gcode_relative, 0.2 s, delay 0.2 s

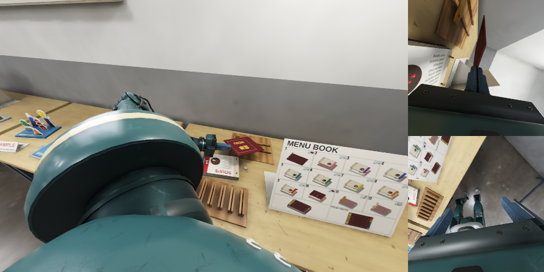R 375 -182 457, 0 0 -100, 0 -100 0, 110. L 435 429 111, 86 -48 -15, 19 5 98, 2. Base. Head 59 40. Camera 73 73 601, 40 65 -64, 86 -52 0

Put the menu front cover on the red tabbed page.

T2 G91 G1 X-41.8 Y18.2 Z-7.1 A1.2 B-0.8 C-12.0 S0.0
